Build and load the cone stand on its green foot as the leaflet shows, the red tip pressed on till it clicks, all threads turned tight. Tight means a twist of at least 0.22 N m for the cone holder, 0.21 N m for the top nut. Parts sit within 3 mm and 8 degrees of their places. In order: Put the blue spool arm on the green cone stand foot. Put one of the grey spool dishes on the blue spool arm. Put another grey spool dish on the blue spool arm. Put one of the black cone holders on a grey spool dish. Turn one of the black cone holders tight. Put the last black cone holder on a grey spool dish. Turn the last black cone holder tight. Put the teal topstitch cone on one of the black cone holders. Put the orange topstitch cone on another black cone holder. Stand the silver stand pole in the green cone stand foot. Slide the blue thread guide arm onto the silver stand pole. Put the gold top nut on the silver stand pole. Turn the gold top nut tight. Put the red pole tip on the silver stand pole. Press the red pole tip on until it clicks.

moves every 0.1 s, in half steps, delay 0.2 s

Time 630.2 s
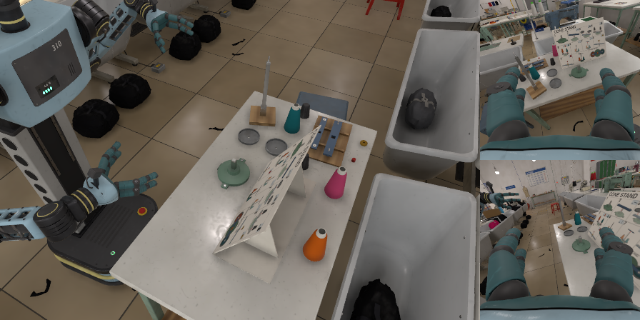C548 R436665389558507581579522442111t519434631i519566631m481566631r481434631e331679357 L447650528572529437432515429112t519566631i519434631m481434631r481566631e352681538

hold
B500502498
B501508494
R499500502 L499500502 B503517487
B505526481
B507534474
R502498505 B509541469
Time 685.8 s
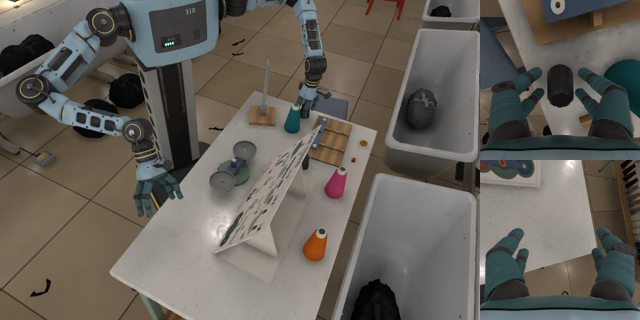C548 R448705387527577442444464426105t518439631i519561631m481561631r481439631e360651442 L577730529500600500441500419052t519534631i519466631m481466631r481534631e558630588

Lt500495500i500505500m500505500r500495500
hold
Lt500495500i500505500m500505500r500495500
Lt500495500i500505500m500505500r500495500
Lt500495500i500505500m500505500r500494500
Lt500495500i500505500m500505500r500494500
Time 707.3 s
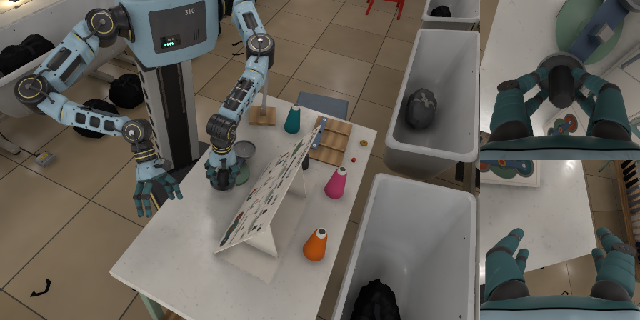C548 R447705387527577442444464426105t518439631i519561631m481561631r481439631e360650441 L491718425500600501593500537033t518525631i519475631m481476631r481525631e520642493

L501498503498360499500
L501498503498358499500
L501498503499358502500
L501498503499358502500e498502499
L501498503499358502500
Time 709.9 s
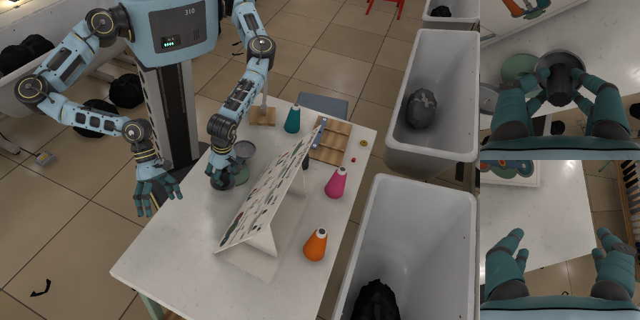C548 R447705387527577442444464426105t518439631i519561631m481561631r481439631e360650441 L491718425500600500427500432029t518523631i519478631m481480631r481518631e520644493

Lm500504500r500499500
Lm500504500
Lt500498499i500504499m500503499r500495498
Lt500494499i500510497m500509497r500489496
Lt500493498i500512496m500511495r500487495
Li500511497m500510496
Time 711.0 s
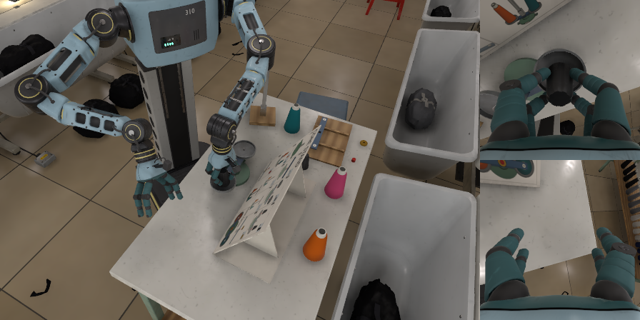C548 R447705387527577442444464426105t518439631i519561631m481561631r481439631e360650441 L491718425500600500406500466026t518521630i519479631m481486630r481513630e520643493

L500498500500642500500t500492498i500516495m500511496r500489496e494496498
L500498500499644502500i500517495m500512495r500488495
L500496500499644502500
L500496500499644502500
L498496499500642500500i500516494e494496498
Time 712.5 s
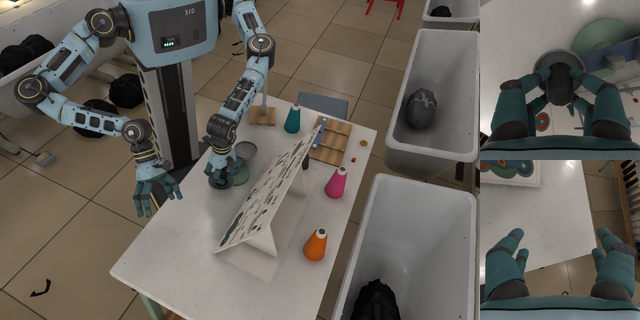C548 R447705387527577442444464426105t518439631i519561631m481561631r481439631e360650441 L491718425499600500587500549025t519520630i519479631m481487630r481512630e520642493

L502498505501642498500
L504500508501642498500i501517494m501510496r501490496
L504500508500642500500e498498499
L504500508500642500500
L504500508501642498500
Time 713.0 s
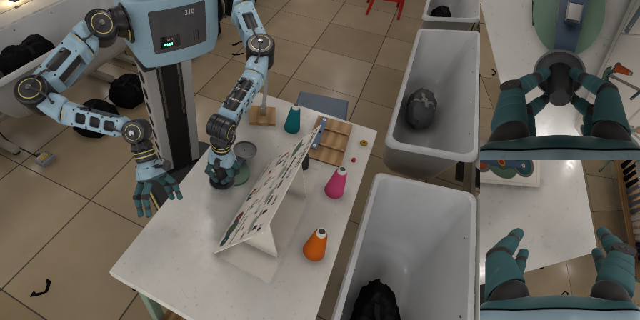C548 R447705387527577442444464426105t518439631i519561631m481561631r481439631e360650441 L491718424500600500581500442025t519520630i519479631m481487630r481512630e520642493

L504500508501642498500
L504500508501642498500e496498499
L504500506500642500500
L504500506500618500500t499491497i501516494m501509497r501490496
L505498504500574500500
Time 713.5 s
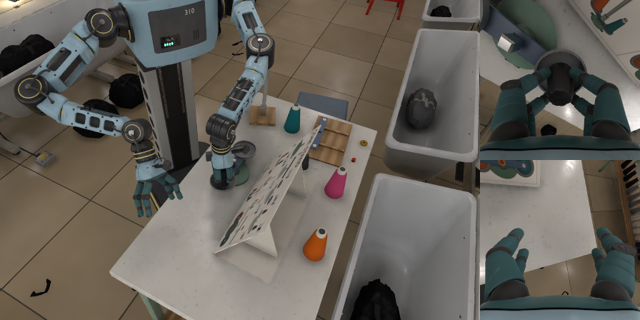C548 R447705387527577442444464426105t518439631i519561631m481561631r481439631e360650441 L491718425500600500492500400025t519521630i519480631m481488630r481512630e520641493

hold
hold
hold
Lt499495498i501511496m501504498r501495498
Lt499496499i501509497m501503499r501496499
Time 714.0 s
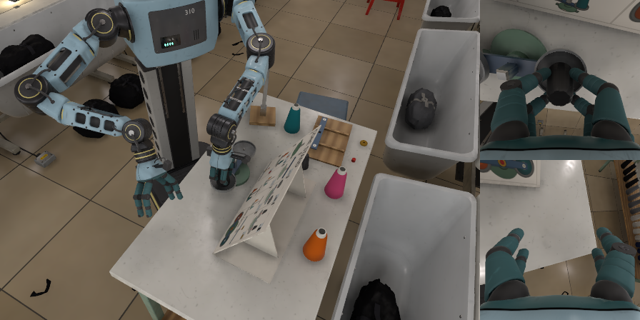C548 R447705387527577442444464426105t518439631i519561631m481561631r481439631e360650441 L491718425500600500470500405025t519521630i519480631m481487630r481512630e520641493

L501500504t500498500i500503499m500501500r500498500
L501500504500490500500t500501500i500499500m500499500r500501500
L501500504500452500500t500502500i500497500m500497500r500502500
L501500503500408500500t500503500i500496500m500496500r500503500e494498498
L501498503500376500500r500503500
L501498503500362500500i500499500
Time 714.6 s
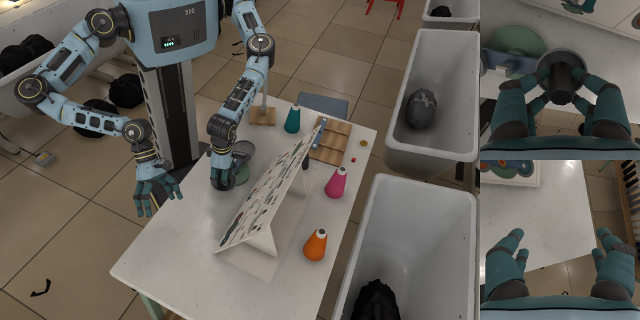C548 R447705387527577442444464426105t518439631i519561631m481561631r481439631e360650441 L491718425500600500501500400034t519526630i519476631m481484630r481515630e520641493

L501498503500360500500i500501500
L502500505500360500500i500501500r500502500e496502499
L502500505500360500500t500498499r500501499
L502500507500358500500
L502500507500358500500t500498499r500498499
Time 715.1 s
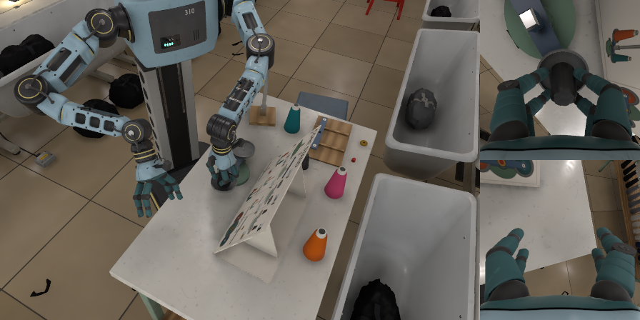C548 R447705387527577442444464426105t518439631i519561631m481561631r481439631e360650441 L491718424500600500585500448033t519526630i519476631m481483630r481519630e520641493

L500498506500358500500t500498500e496502499
L500498506500360500500t500497500r500498500
L501498504500360500500r500498500
L501500504499360502500m500502499e498500499
L501500504499358502500m500503499r500498500
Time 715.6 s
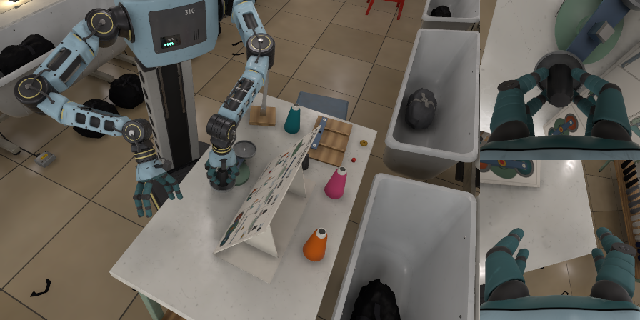C548 R447705387527577442444464426105t518439631i519561631m481561631r481439631e360650441 L491718425500600500589500545030t519522630i519476631m481481631r481517630e520642493

L501498504499358502500
L501498504500360500500
L501498504500360500500e498502499
L501500503500360500500r500501500
L499498502500360500500m500500501
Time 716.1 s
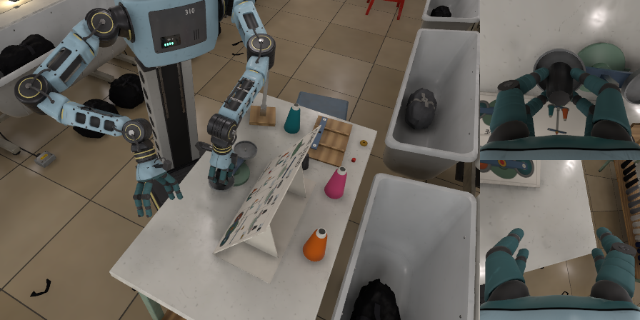C548 R447705387527577442444464426105t518439631i519561631m481561631r481439631e360650441 L491718425500600500508500600030t519522630i519476631m481483630r481516630e520642493

L499498502500360500500m500499500e496500501
L499498502498360499500
L501498503498358499500
L501500503498358499500
L501498503500358500500e497500501
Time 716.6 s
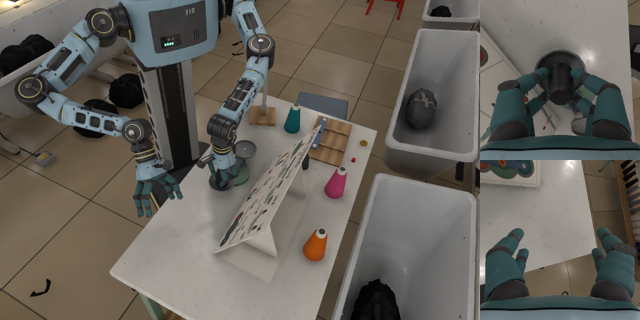C548 R447705387527577442444464426105t518439631i519561631m481561631r481439631e360650441 L491718425500600500419500559030t519522630i519476631m481482630r481517630e520642493

L499498502500360500500m500501500
L499498502498360499500
L499498504498360499500
L501498504498366499500m500501500e500500500
L501500503500404500500
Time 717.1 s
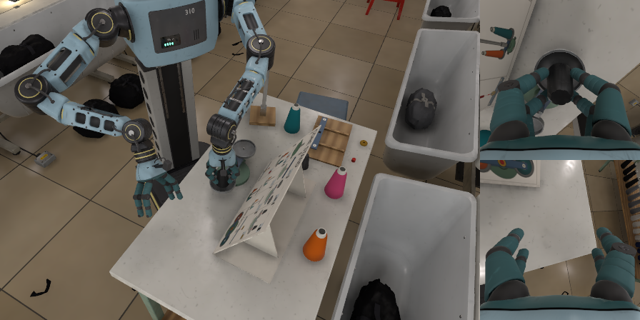C548 R447705387527577442444464426105t518439631i519561631m481561631r481439631e360650441 L491718425500600500404500472030t519522630i519476631m481482630r481517630e520643493

L501500503500448500500
hold
hold
hold
hold
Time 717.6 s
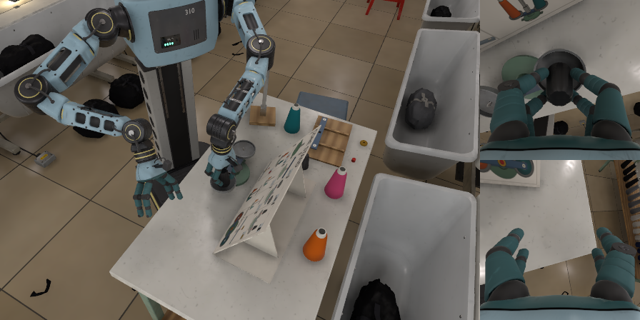C548 R447705387527577442444464426105t518439631i519561631m481561631r481439631e360650441 L491718425501600500424501435030t519522630i519476631m481482630r481517630e520643493

Lt500498501i500504500m500503501r500498501
hold
Lt500502501i500504500m500500501r500497501
Li500499500m500498500r500496500
Lr500495500
Lr500495500
Lr500495500
Lr500494500
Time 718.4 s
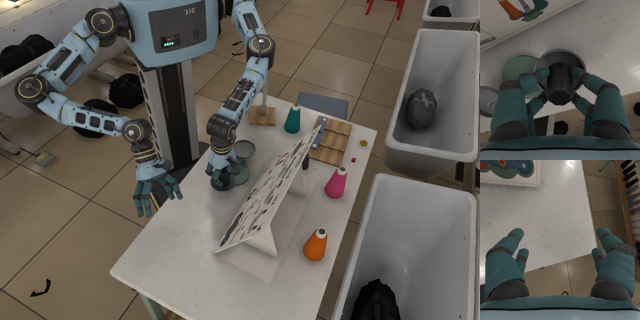C548 R447705387527577442444464426105t518439631i519561631m481561631r481439631e360650441 L491718425501600500424500435031t519524631i519476631m481482631r481514631e520643493

Lr500493499
Lr500493499
Lt500499500i500502500m500502500r500496498
Lt500495499i500508498m500508498r500490496
Lt500491498i500515496m500514495r500484493
Lt500490497i500518495m500515494r500481491
Lt500495498i500512496m500507497r500487494
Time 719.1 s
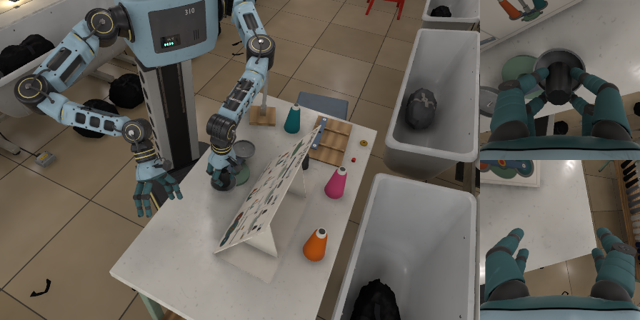C548 R447705387527577442444464426105t518439631i519561631m481561631r481439631e360650441 L491718425501600500424501435027t519520630i519477631m481487630r481509632e520643493

Lm500505498
L501498503499524502500
L501498503499568502500
L501498503500610500500
L499498502500632500500i500514496m500506498e496494499
L499498502500640500500t499495499i500515496m500508497r500486494
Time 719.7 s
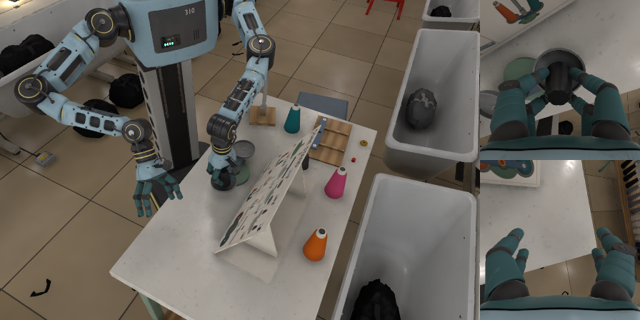C548 R447705387527577442444464426105t518439631i519561631m481561631r481439631e360650441 L491718425500600500412500452027t519520630i519477631m481487630r481509631e520643493

L497498501499642502500t499494498i500517495m500510496r500485492
L498498499499642502500t500493498i500518494m500511496r500484492
L498498499499642502500
L499496497500642500500e492496497
L499496497498642499500m500510496
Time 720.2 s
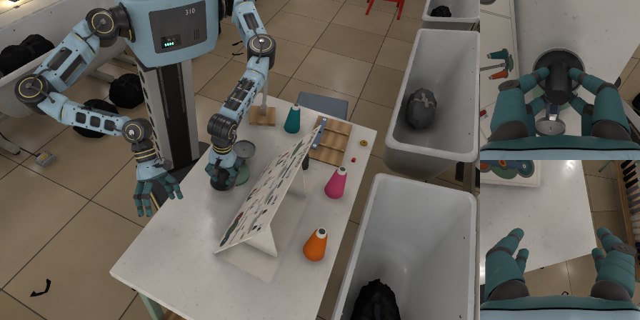C548 R448705387527577442444464426105t518439631i519561631m481561631r481439631e360650441 L492719426500600500417500556026t519519630i519477631m481487630r481508631e521643493

L499496497497642501500
L496496499499642502500e496494499
L496496499500642500500
L496496499500642500500
L497496501500642500500
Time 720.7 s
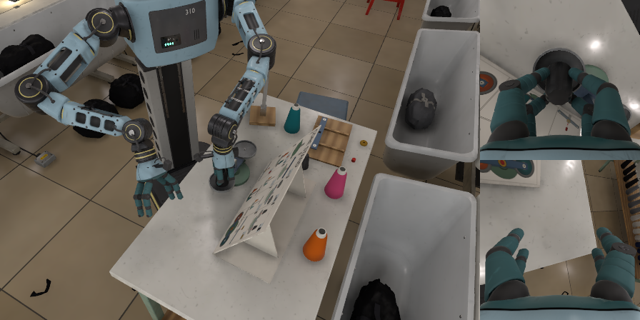C548 R448705387527577442444464426105t518439631i519561631m481561631r481439631e360650441 L492719425500600500495500600026t519520630i519478631m481488630r481509631e520642493

L497498501499642502500
L499498502500642500500e496496499
L501498503500642500500
L501498504500642500500
L502498505500642500500
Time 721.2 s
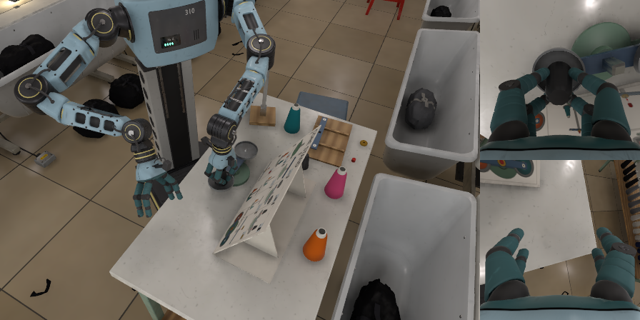C548 R447705387527577442444464426105t518439631i519561631m481561631r481439631e360650441 L491718425500600500588500547026t519519630i519477631m481488630r481508631e520642493

L502500507500642500500e496498499
L504500508500640500500
L504500508501640498500
L506500508501640498500
L506500508501642498500e496498499
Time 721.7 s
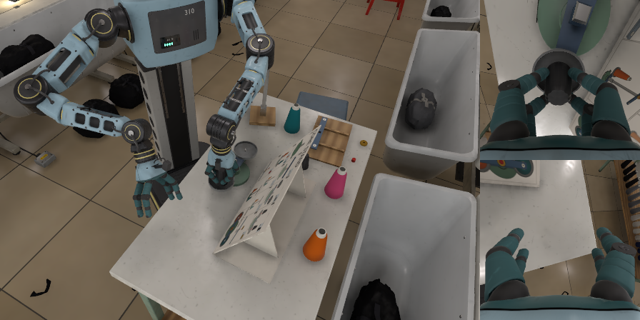C548 R447705387527577442443464426105t518439631i519561631m481561631r481439631e360650441 L490718424500600500586500449026t519519630i519477631m481488630r481508631e520641493

L505500510500642500500e499500497
L505500510500642500500e502498501
L506500508500642500500
L506500506501616498500m500508497
L506500506501572498500
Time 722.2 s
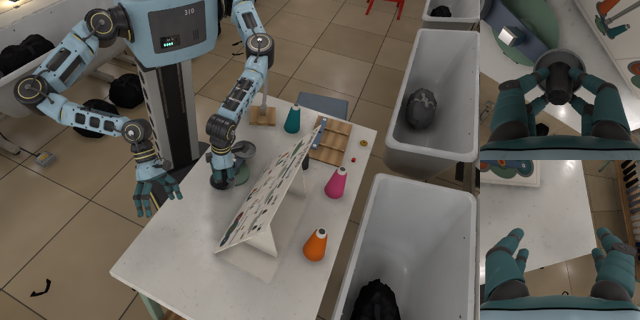C548 R447705387527577442444464426105t518439631i519561631m481561631r481439631e360650441 L490718424500600500512500401026t519520630i519478631m481488629r481509631e520641493

L504500506501532498500
hold
hold
hold
L504502508500496500500t499494498i500512496m500506498r500488494
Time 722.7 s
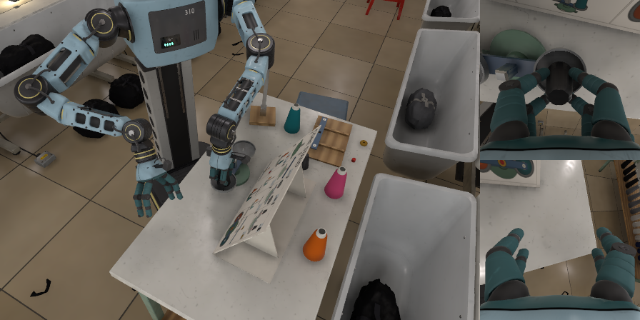C548 R447705387527577442444464426105t518439631i519561631m481561631r481439631e360650441 L491718425500600500469500405026t519520630i519478631m481488629r481509631e520641493

L504502508500488500500t500498499i500504499m500502499r500496498
L504502508500450500500t500501500i500499500m500499500r500501500
L502500507500408500500t500502500i500496500m500497500r500503500e496498499
L502500507500376500500t500504500i500494500m500494500r500504500
L502500505500364500500t500502500i500496500m500495500
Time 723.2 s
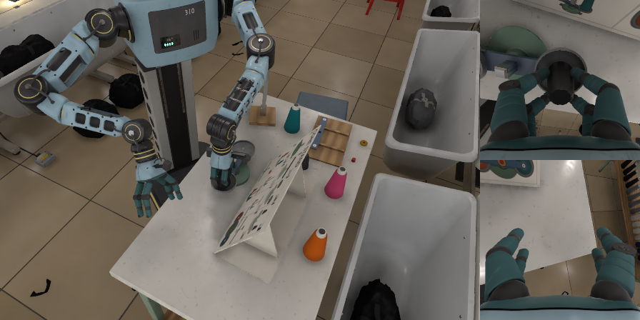C548 R447705387527577442444464426105t518439631i519561631m481561631r481439631e360650441 L491718425500600500499500400033t519525630i519476631m481487630r481512632e520642493

L502500505500360500500i500501500
L504500506500358500500i500503500e498500499
L504502506500358500500t500498499r500499499
L504502508502358501500
L504500508501358503500
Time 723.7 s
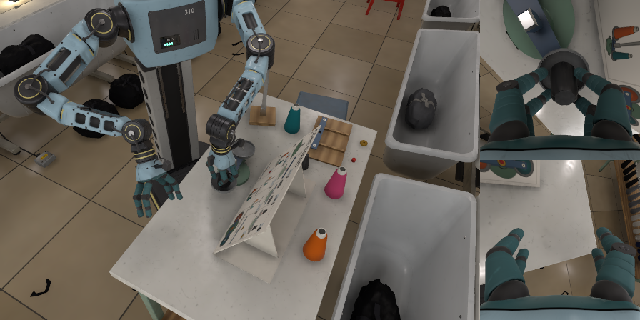C548 R447705387527577442444464426105t518439631i519561631m481561631r481439631e360650441 L491718424501600500577499437035t519527630i519476631m481483630r481518632e520641493

L503500510499358502500t500498500r500497499e499504497
L502500507500358500500t500497500r500497499e496500499
L500500506500358500500r500497499
L500500506502358501500m500502500r500497499
L501500504499358502500m500503500e498502499
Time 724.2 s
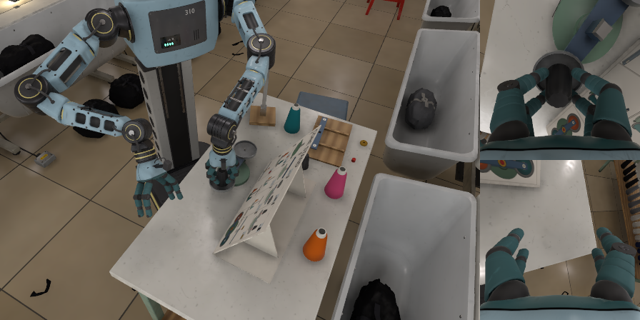C548 R447705387527577442444464426105t518439631i519561631m481561631r481439631e360650441 L491718425500600500591500541030t519523630i519476631m481481630r481515631e520642493

L501500504499360502500
L501498504500362500500m500504499
L501498504500362500500
L501498503500362500500m500502499e496502499
L501500503500362500500m500499500
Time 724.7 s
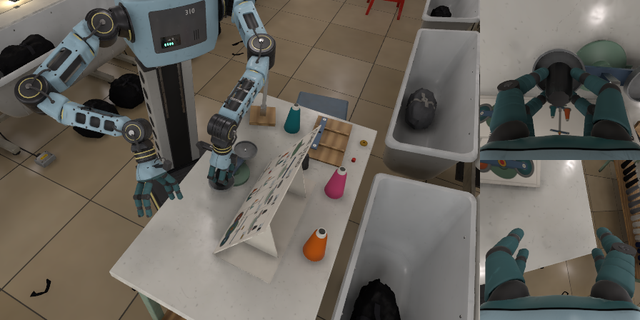C548 R447705387527577442444464426105t518439631i519561631m481561631r481439631e360650441 L491719425500600500523500597031t519523630i519476631m481483630r481513630e520642493

L499498502500362500500
L499498502498362499500r500500501e496502499
L499498502498362499500
L499498502498362499500t500498500r500500501
L499498502499360502500e498500499
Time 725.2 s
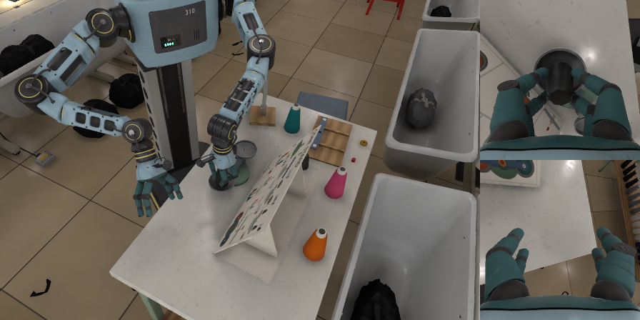C548 R447705387527577442444464426105t518439631i519561631m481561631r481439631e360650441 L491719425500600500431500572031t519523630i519476631m481483630r481514631e520643493

L499498502500360500500
L499498502498362499500r500501500
L499498502498362499500
L499498502498370499500e498500499
L501500503500406500500
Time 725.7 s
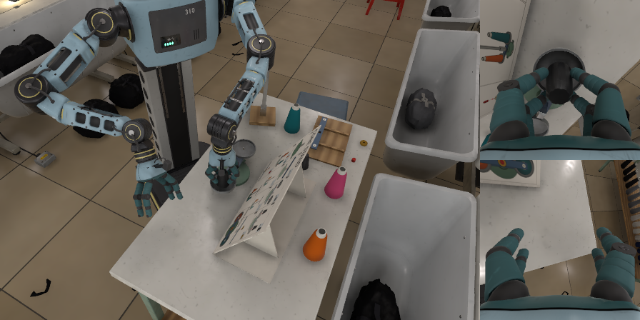C548 R447705387527577442444464426105t518439631i519561631m481561631r481439631e360650441 L491719425500600500402500481030t519522630i519476631m481483630r481514631e520643493

L501500503500448500500r500501500
hold
Lt500500501
Lt500500501i500501500
L501498504t501500500
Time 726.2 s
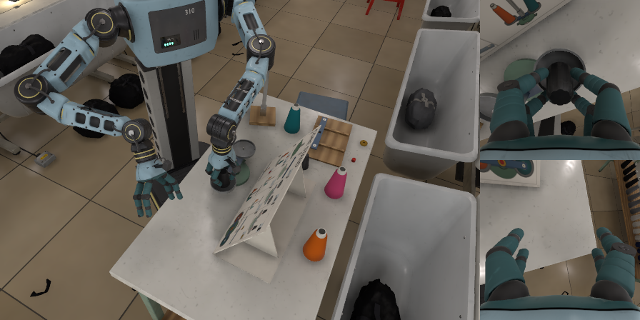C548 R447705387527577442444464426105t518439631i519561631m481561631r481439631e360650441 L491719425500600500419500442030t519522630i519476631m481483630r481515631e520643493

Lt500500499r500500499
hold
hold
hold
Lt499498501i500499500m500502501r500496500
hold
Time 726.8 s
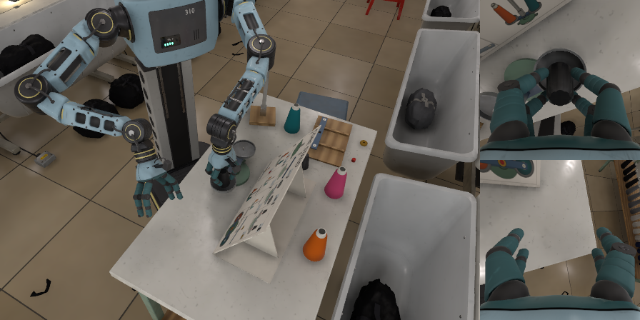C548 R447705387527577442444464426105t518439631i519561631m481561631r481439631e360650441 L491719425500600500418500442030t519522630i519476631m481483630r481515631e521643493

Lt499503501m500502501r500501500
Lm500503501r500502500
Lm500504500
Lm500505500
Lm500505500
Lm500505500
Lm500506500
Lm500507499
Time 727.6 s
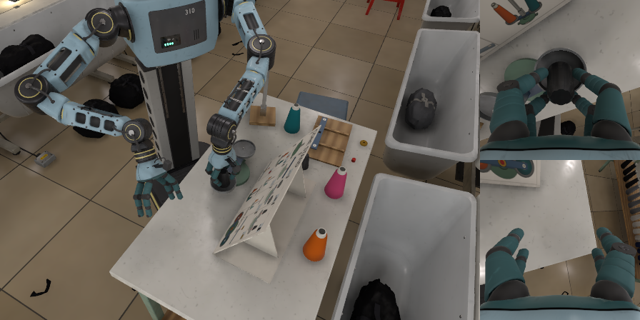C548 R447705387527577442444464426105t518439631i519561631m481561631r481439631e360650441 L491719425500600500418500442034t518525631i519475631m481488632r481516631e521643493

Lm500507499
Lt500498500i500502500m500506498r500497499
Lt500494499i500509498m500511495r500491497
Lt500490497i500515496m500517491r500485494
L502498501500524500500t500489497i500515496m500518491r500486494
L502498501500564500500t500489497i500516495r500487495
L500498500500604500500r500492497
L500498500499626502500
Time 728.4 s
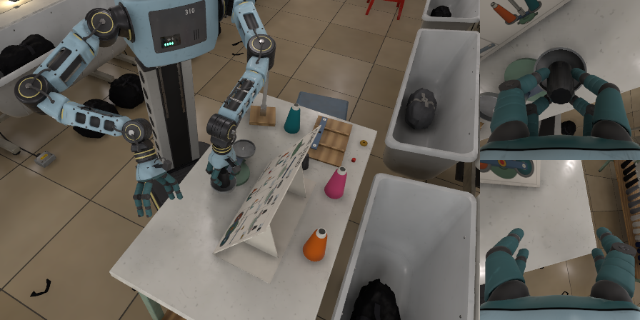C548 R447705387527577442444464426105t518439631i519561631m481561631r481439631e360650441 L491719425500600500415501447028t519523630i519478630m481494630r481508628e520643493

L498498499499634502500e498496499
L498498499499634502500
L498498499497636501500
L498496499497636501500
L499496497497636501500e499494497
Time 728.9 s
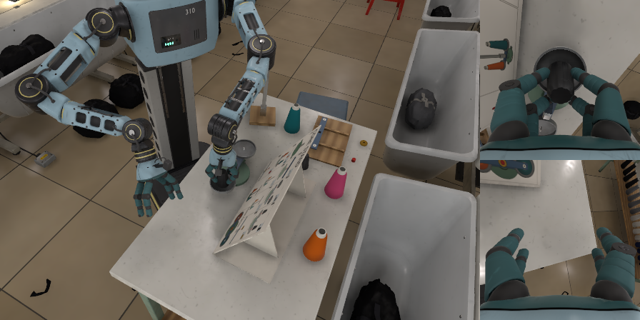C548 R448705387527577442444464426105t518439631i519561631m481561631r481439631e360650441 L492719426500600501409500542028t519522631i519478631m481494630r481508629e521643493

L498498499500636500500m500514494r500493498
L498498499500634500500
L497498501500634500500
L497498501499634502500
L499500502499636502500e496496499
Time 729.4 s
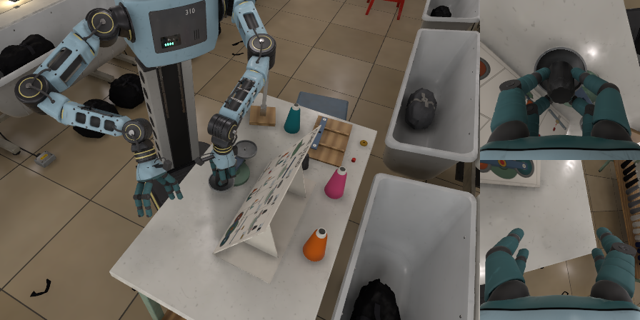C548 R447705387527577442444464426105t518439631i519561631m481561631r481439631e360650441 L491719425500600501483499599028t519523631i519479630m481495631r481508629e520642493

L499500504500636500500
L501500504500634500500i501517494m501513494
L500500506500634500500
L502500507500634500500
L504502508500634500500e498498499
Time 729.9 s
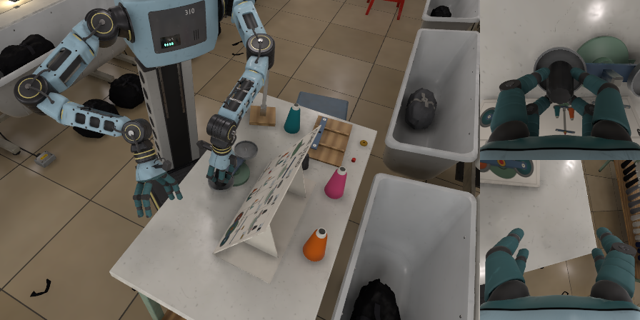C548 R447705387527577442444464426105t518439631i519561631m481561631r481439631e360650441 L491718424500600500565500576028t519522630i519478631m481494631r481507629e520642493

L505502510500634500500
L505502510501634498500i501517494m501514493r501495498
L507502511501634498500
L509502512501634498500
L509502512503634499500i501518493m501514492r501495497e496500501
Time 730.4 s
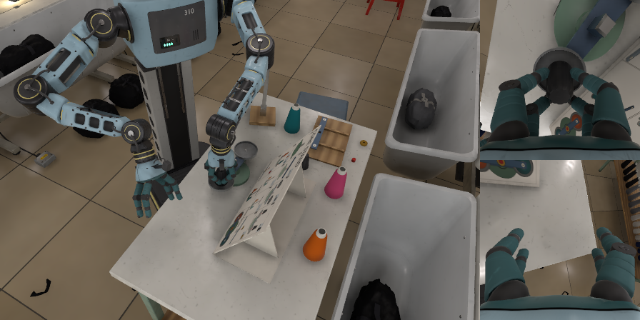C548 R447705387527577442443464426105t518439631i519561631m481561631r481439631e360650441 L490718424500600500598500480028t519522630i519478631m481494631r481507629e520641493

L508502513503634499500e496498499
L509502512501634498500i501517494m501513493r501494497e497496497
L509502512501634498500
L509502510501634498500i501515495m501511495r501493498
L507502509501610498500
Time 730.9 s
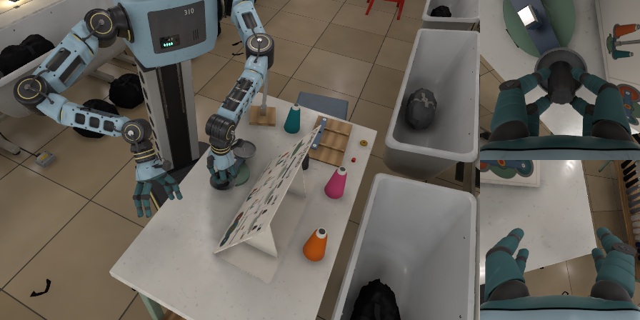C548 R447705387527577442444464426105t518439631i519561631m481561631r481439631e360650441 L490718424500600500547500412028t519523631i519480630m481495630r481509629e520641493

L506502508501568498500
Li501514495m501510495r501493497
L504500506502508501500
Lt499488496i501514495m501510495r501493497
Li501515494m501510495r501493497
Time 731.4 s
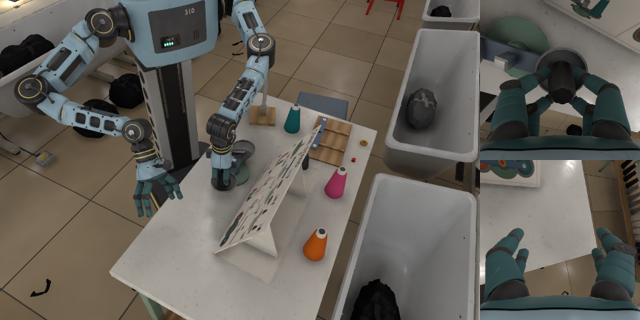C548 R447705387527577442444464426105t518439631i519561631m481561631r481439631e360650441 L491718425500600499490499401028t519524631i519480630m481495630r481509629e521641493

Li501515494m501510495r501493497
L502500505501502498500i501515494m501510495r501493497
L502500505501520498500i501515495m501510496r501493498
L502500505501538498500i501515495m501509496r501493498
L502500505500536500500i501515494m501510495r501493497
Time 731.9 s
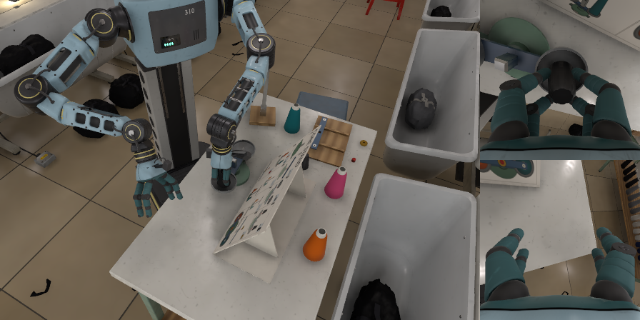C548 R447705387527577442444464426105t518439631i519561631m481561631r481439631e360650441 L491718425500600500486500401028t519524630i519480630m481495631r481509629e520642493

L502500505500522500500i501515494m501510495r501493497
Li501515494m502510495r502494497
L503500503i502515494m502510495r502494497
Li502515495m502510495r502494498
Li502515495m502510495r502493498
